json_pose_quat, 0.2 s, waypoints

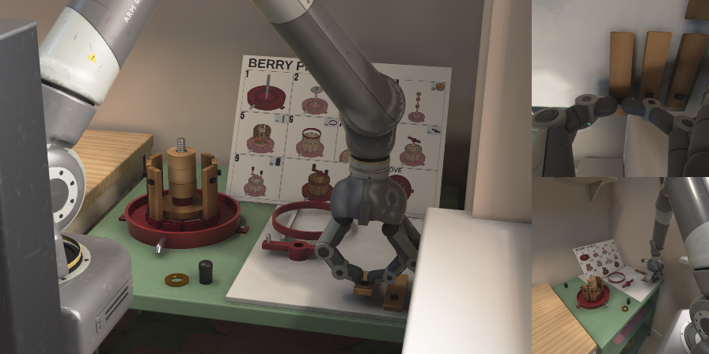R 403 -374 46, 0 -2 -100, 1 -100 2, 5, tips 0 -16 158, 30 117 164, 0 12 160, -30 116 164. Base. Camera -818 -510 683, 91 22 -36, 24 -97 1
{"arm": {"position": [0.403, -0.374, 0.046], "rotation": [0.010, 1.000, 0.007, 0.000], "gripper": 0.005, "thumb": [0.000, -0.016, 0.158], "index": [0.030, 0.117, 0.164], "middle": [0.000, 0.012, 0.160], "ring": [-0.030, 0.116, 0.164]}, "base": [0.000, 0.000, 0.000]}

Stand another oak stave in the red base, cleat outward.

{"arm": {"position": [0.403, -0.374, 0.069], "rotation": [0.009, 1.000, 0.007, -0.001], "gripper": 0.000, "thumb": [0.000, -0.015, 0.157], "middle": [0.000, 0.010, 0.159], "ring": [-0.030, 0.117, 0.164]}}
